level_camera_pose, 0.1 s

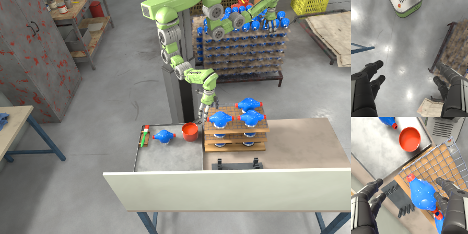R 71 1066 1017, -4 100 -6, 60 7 80, 112, tips 19 -64 147, 18 64 146, -18 64 147, -18 -63 147. L 617 1023 1824, 0 100 -1, -21 1 98, 111, tips 18 64 147, 18 -64 146, -18 -64 147, -18 64 147. Base. Camera 1396, -9 73 68, 99 12 0
R518767504496600494560507580112t500500500i500500500m500500500r500500500 L654756706500600499479501598111t500500500i500500500m500500500r500500500 B500500500

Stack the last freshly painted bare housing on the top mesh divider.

R512767505493600494573509568111i500500501 L654756706500600499479501598112
